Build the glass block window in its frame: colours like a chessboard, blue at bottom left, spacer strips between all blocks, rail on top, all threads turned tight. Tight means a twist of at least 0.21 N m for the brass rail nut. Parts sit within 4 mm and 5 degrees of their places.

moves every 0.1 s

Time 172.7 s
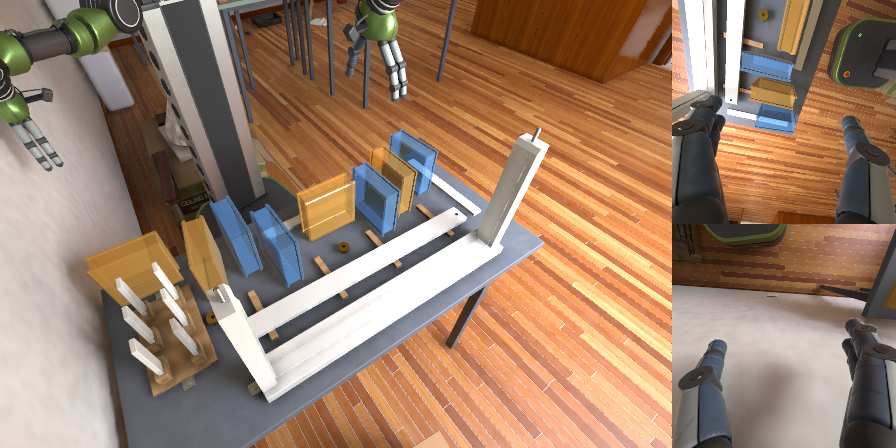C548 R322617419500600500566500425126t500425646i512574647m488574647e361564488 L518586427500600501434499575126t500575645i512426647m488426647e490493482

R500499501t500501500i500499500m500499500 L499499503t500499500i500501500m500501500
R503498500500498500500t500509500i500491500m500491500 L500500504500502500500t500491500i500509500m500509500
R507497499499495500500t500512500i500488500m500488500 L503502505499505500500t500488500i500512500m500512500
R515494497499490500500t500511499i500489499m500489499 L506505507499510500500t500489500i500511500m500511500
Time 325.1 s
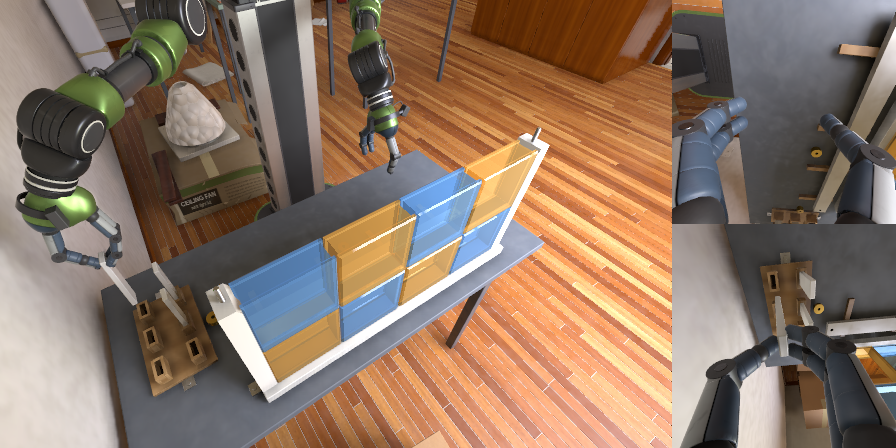C548 R397616336509599488585499553004t500488644i512509646m488509646e419554438 L525641433499600503553503415081t500550645i512451647m488452646e519564530

R547443487
R552446489
R556450492
R559452494
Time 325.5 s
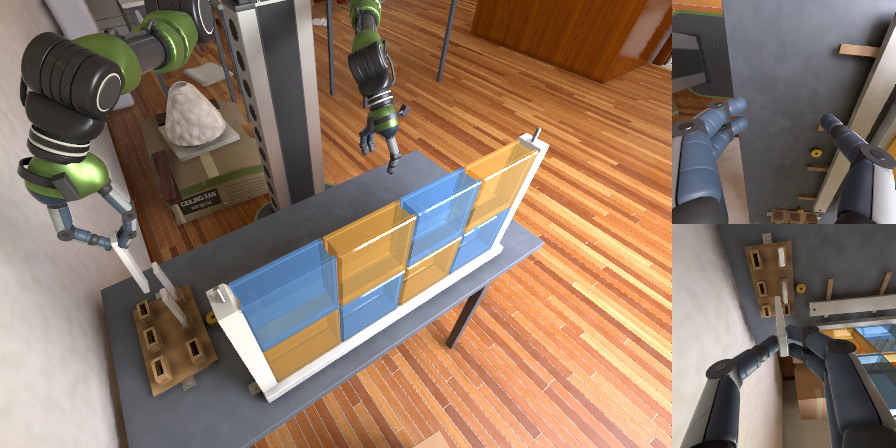C548 R414599333508599488585500553003t500488644i512509646m488509646e424553435 L525641433499600503553503415081t500550645i512451647m488452646e519564530

R561455496501500499500
R562456496
R562457496502500499500
R562458496
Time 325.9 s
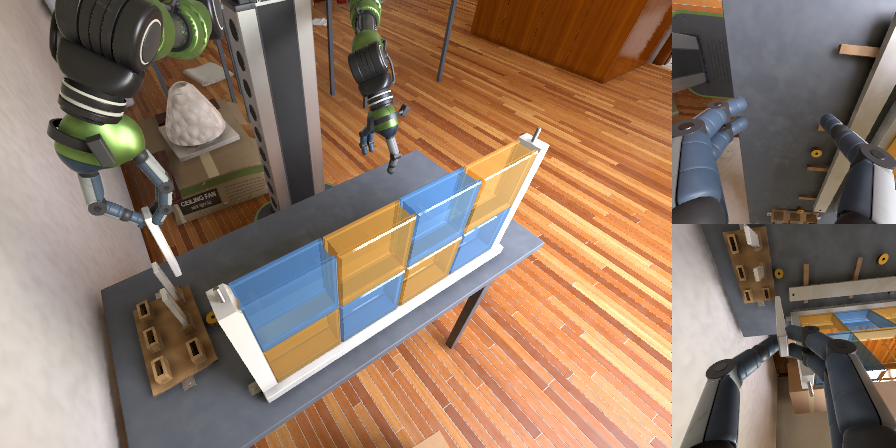C548 R434585331508599489585499553003t500488644i512509646m488509646e432551431 L525641433499600503553503415081t500550645i512451647m488452646e519564530

R563458496
R563458497
R563458497501499499500
R564459497
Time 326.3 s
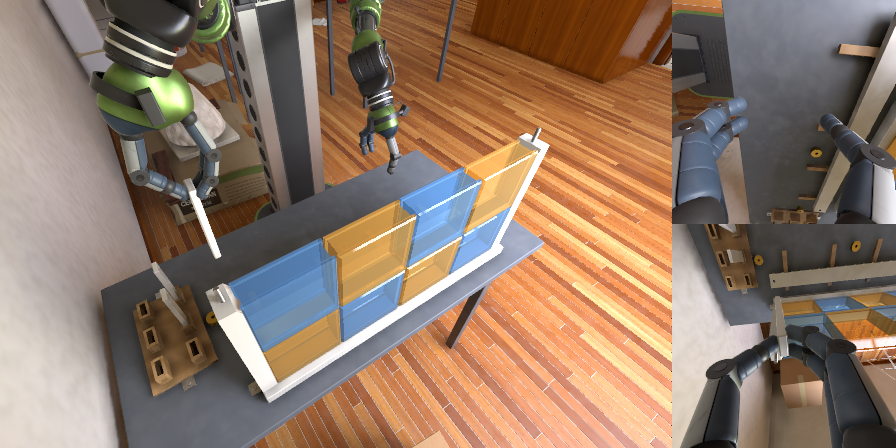C548 R455572330509599490585498553003t500488644i512509646m488509646e440546424 L525641433499600503553503415081t500550645i512451647m488452646e519564530

R564460496
R565463495501500500500
R567469493
R566477491500500499500
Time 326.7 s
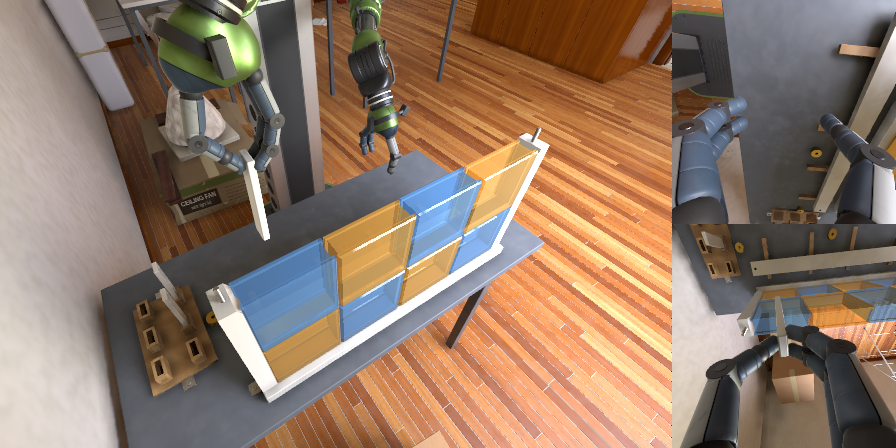C548 R476560329509599491585497553003t500488644i512509646m488509646e452537418 L525641433499600503553503415081t500550645i512451647m488452646e519564530

R562488491
R553497491499499498500
R539503494
R525506496
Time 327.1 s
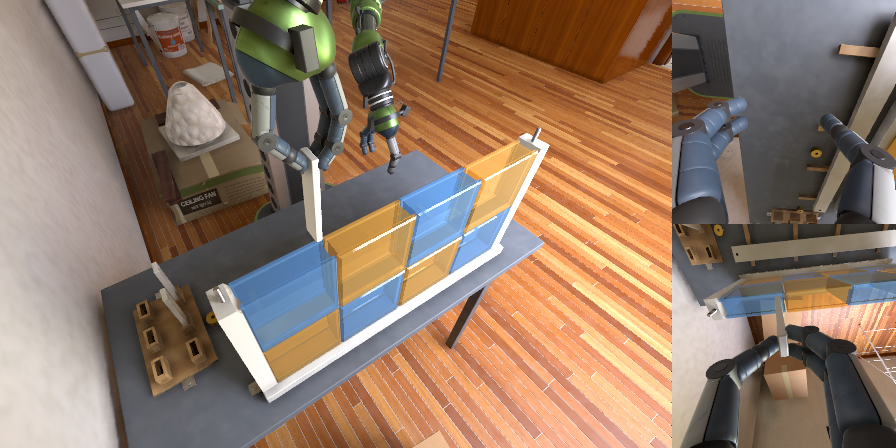C548 R493560326510599491584496554003t500488644i512509646m488509646e461528414 L525641433499600503553503415081t500550645i512451647m488452646e519564530

R513506499499500499500
R505504500
hold
hold
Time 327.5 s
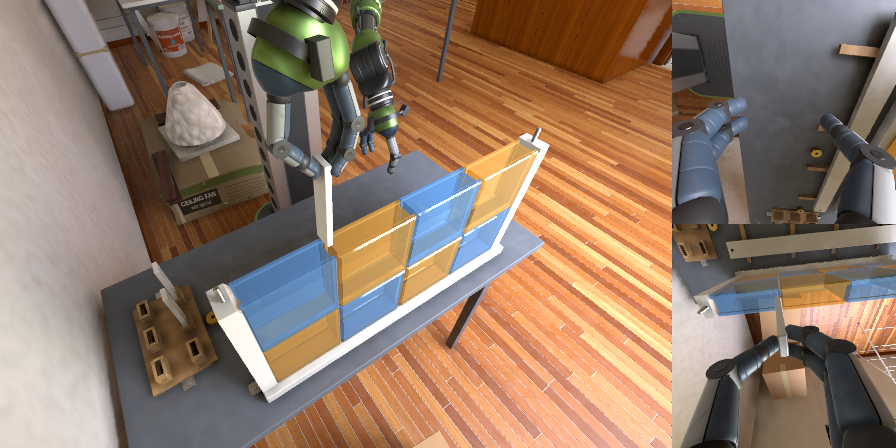C548 R495561326511599490584496553003t500488644i512509646m488509646e462527413 L525641433499600503553503415081t500550645i512451647m488452646e519564530

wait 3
R499499502
R498499502
hold
Rt500524487i500477488m500478489
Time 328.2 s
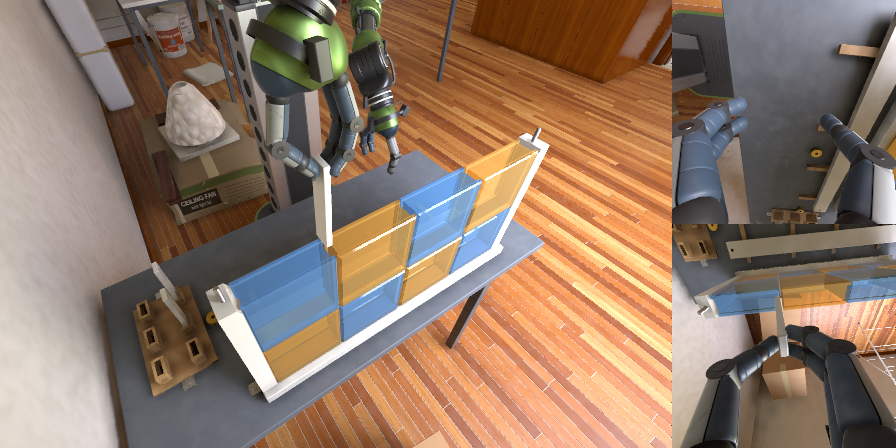C548 R495561326511599490584496553003t500488644i512509646m488509646e462528414 L525641433499600503553503415081t500550645i512451647m488452646e519564530

hold
R500499501
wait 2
R500502502500501499500
R501508503501502498500
R501512503501502497500
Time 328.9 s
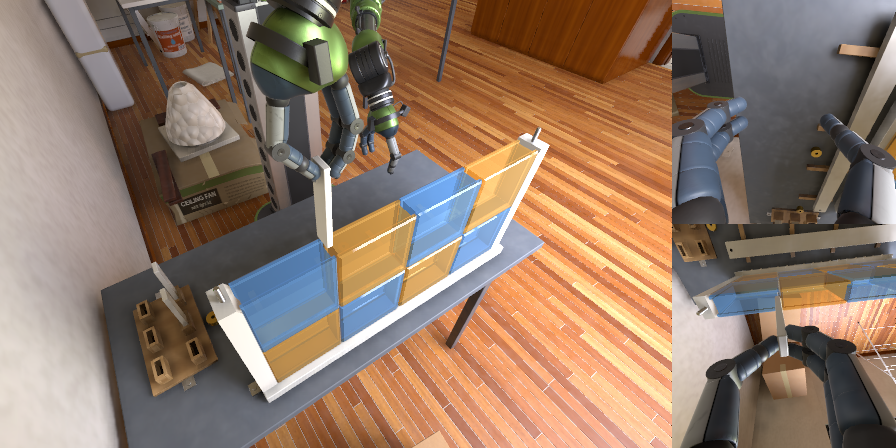C548 R495562326512599491585495553004t500488644i512509646m488509646e462528414 L525641433499600503553503415081t500550645i512451647m488452646e519564530

R501512502
R500511501
R500509501
R500508502
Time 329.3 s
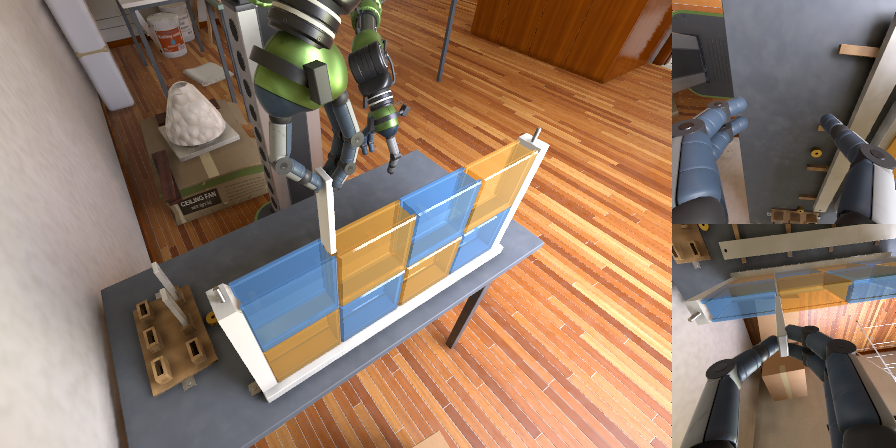C548 R495567326513599491585493552004t500488644i512509646m488509646e461528414 L525641433499600503553503415081t500550645i512451647m488452646e519564530

R500506502
R500504502
hold
R500501501
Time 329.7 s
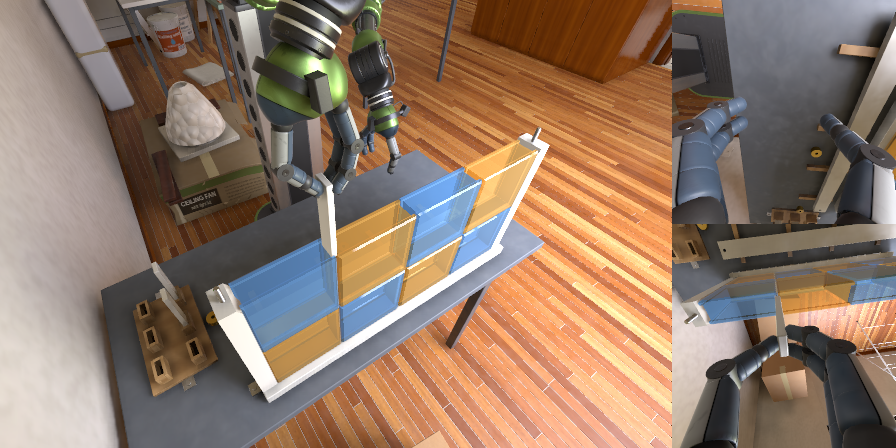C548 R495568326514599491585493552004t500488644i512509646m488509646e461529414 L525641433499600503553503415081t500550645i512451647m488452646e519564530

hold
hold
hold
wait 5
R499508502
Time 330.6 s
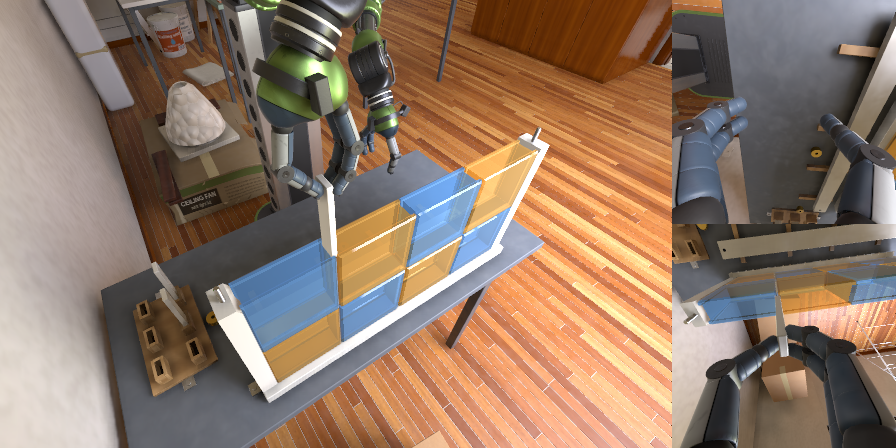C548 R495569326514599491585493552004t500488644i512509646m488509646e461529414 L525641433499600503553503415081t500550645i512451647m488452646e519564530

R499519503500501501500
R499534503
R500545502
R500552502500500500500
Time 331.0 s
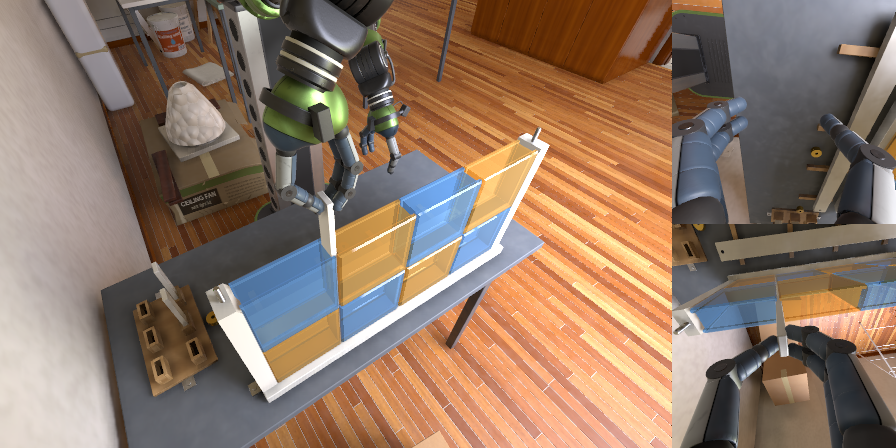C548 R495578326513599491586494551004t500488644i512509646m488509646e461530415 L525641433499600503553503415081t500550645i512451647m488452646e519564530

R500552502
R499543502
R499532502
R499518501
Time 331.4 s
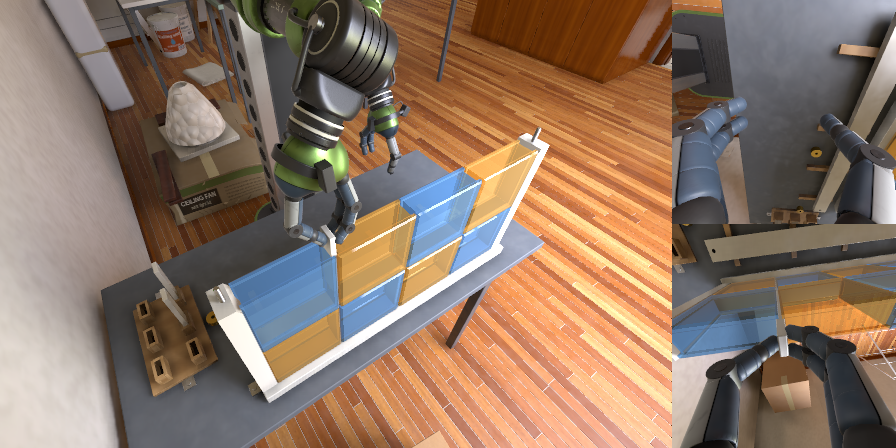C548 R495593326513599492586493551004t500488644i512509646m488509646e461530415 L525641433499600503553503415081t500550645i512451647m488452646e519564530

hold
hold
hold
hold
Rt500513495i500488495m500488495
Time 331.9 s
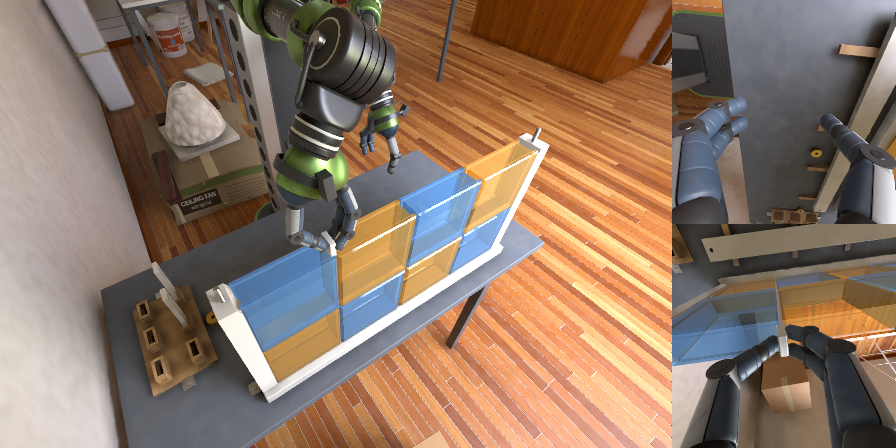C548 R495596326513599491586493551004t500488644i512509646m488509646e461530415 L525641433499600503553503415081t500550645i512451647m488452646e519564530

R500497502t500499500i500499500m500499500
R500496502t500499500i500501500m500501500
R500494502t500498500i500503500m500502500
R499489502t500498499i500504499m500503499
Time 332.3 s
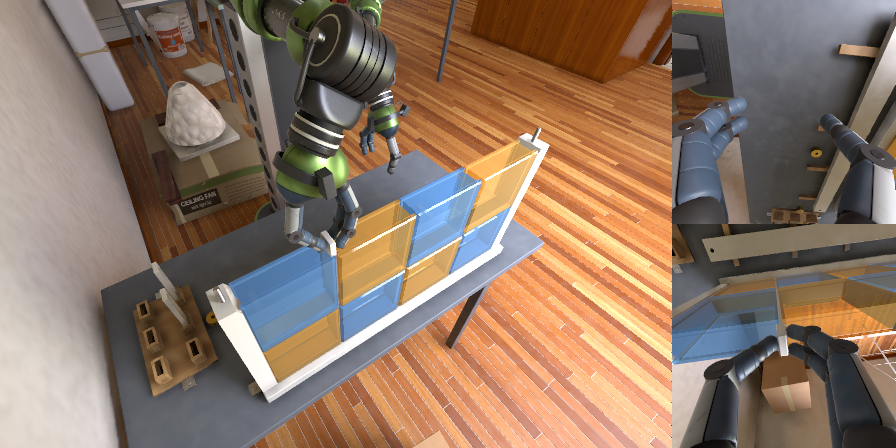C548 R495595326513599491586493551009t500485645i512511647m488511647e461530415 L525641433499600503553503415081t500550645i512451647m488452646e519564530

R497484502t500492500i500510500m500510500
R487481505t500488501i500513500m500513500
R473483507t500492501
R456492511501499500500
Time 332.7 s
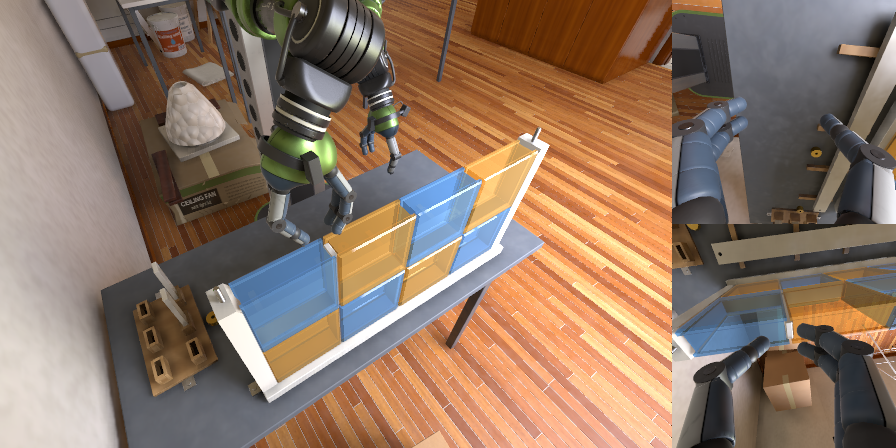C548 R490589327513599491586493551031t500475645i512523646m488523647e458533417 L525641433498600503553503415081t500550645i512451647m488452646e519564530

R444501513i500502500
R438512513
R436521512500499501500
R437528511
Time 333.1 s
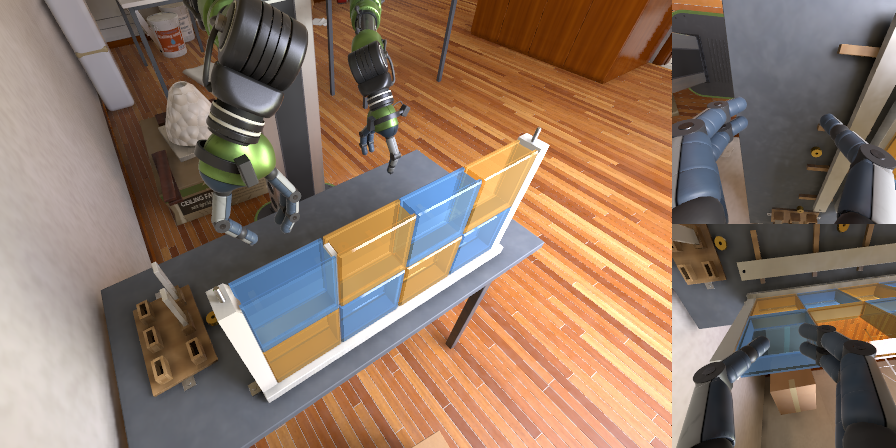C548 R470594330513599492585493552032t500475645i512524647m488525647e448543423 L525641433499600503553503415081t500550645i512451647m488452646e519564530

R438532509t500499500
R440534508499500501500
R440536507
R441537507
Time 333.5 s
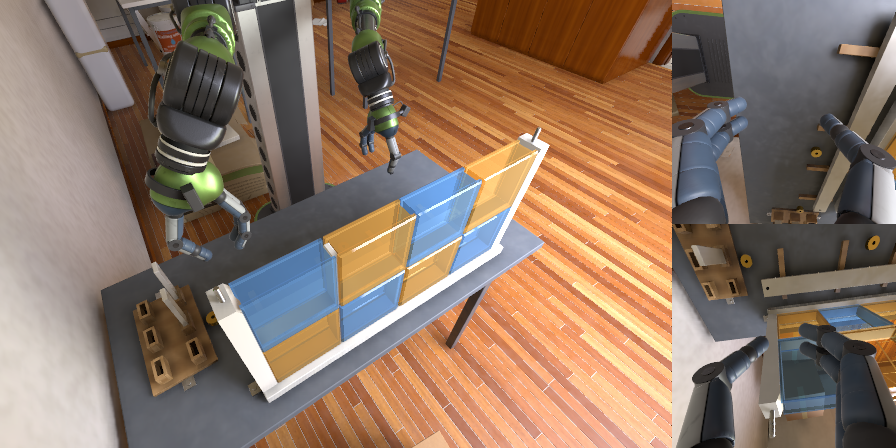C548 R450605331512599492585494552033t500474645i512524647m488525647e439549429 L525641433499600503553503415081t500550645i512451647m488452646e519564530

R441537507499500501500
R441537507
R442538508
R443539507499499501500
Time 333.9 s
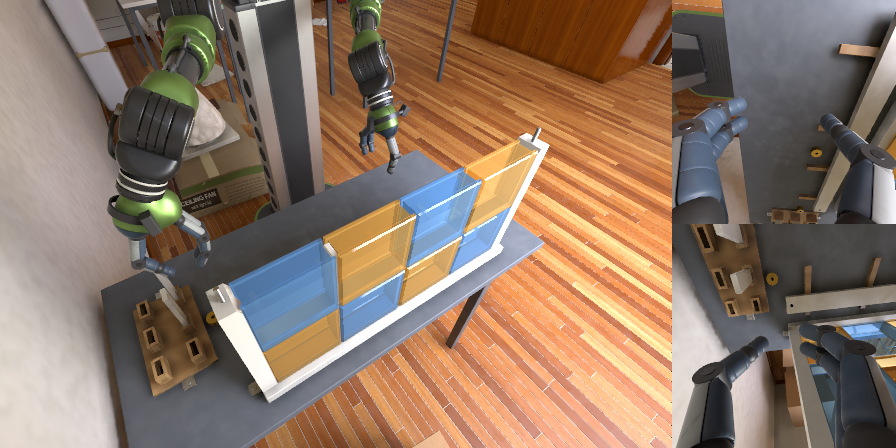C548 R431618332512599491585495553033t500474645i512524647m488525647e431552432 L525641433499600503553503415081t500550645i512451647m488452646e519564530

R446540507
R453538507
R462535506499500501500
R474528505
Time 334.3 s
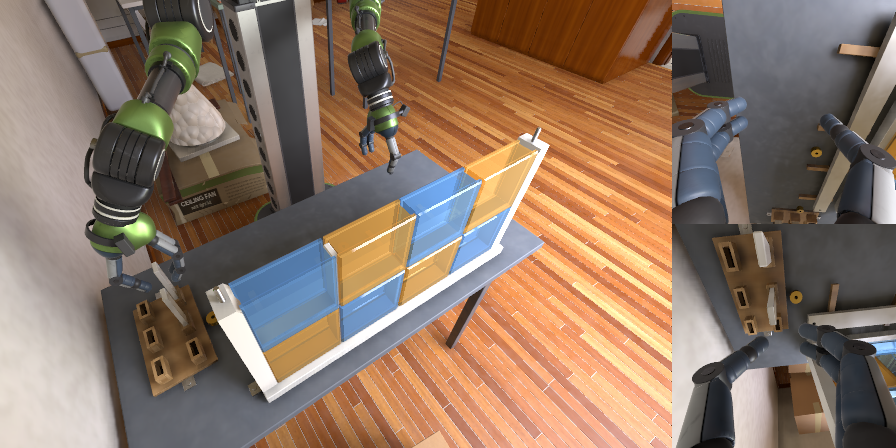C548 R416631333511599491584495553033t500474645i512524647m488525647e426552432 L525641433499600503553503415081t500550645i512451647m488452646e519564530

R483520503499500501500
R492512502
R496506502
hold
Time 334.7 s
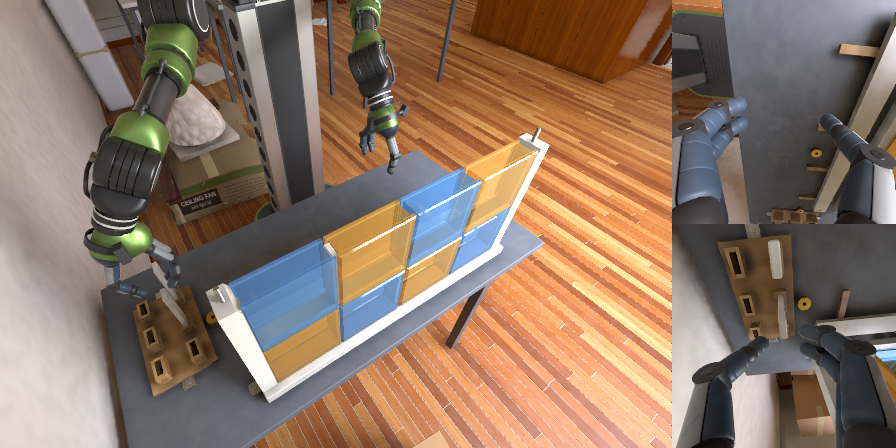C548 R413635334511599490584496553033t500474645i512524647m488525647e424551431 L525641433499600503553503415081t500550645i512451647m488452646e519564530

hold
hold
R500508501t500504500i500496500m500496500
R500516501i500495500m500495500
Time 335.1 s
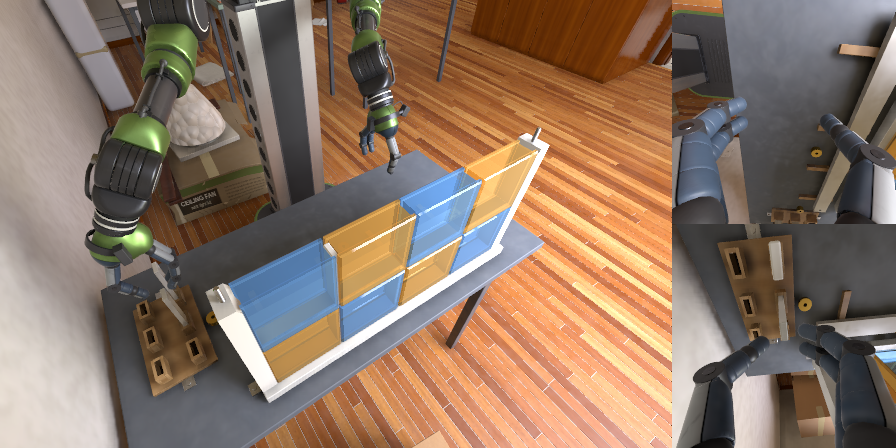C548 R413637334511599490584496553030t500476645i512523647m488523647e424551430 L525641433499600503553503415081t500550645i512451647m488452646e519564530

R501522500t500504500i500495500m500495500
R501521501t500504500i500495500m500495500
R501515501t500504500i500495500m500495500
R500509502t500504500i500495500m500495500
